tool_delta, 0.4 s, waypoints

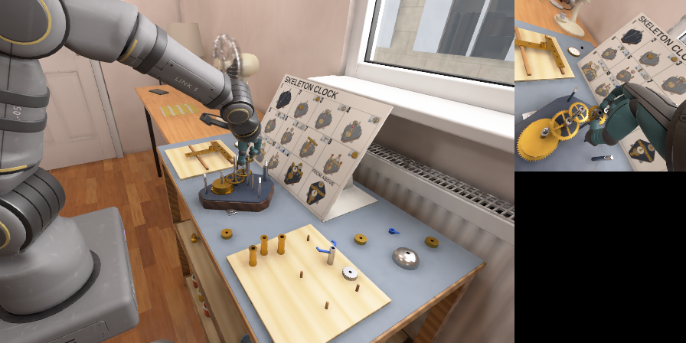R -21 323 617, -14 99 8, 52 0 85, 15, tips 14 19 91, 14 57 92, 5 37 57. Base. Camera 428, 0 50 87, 100 -1 0

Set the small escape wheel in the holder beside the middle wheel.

R498499505500500500497t500501499i500498499m500500500
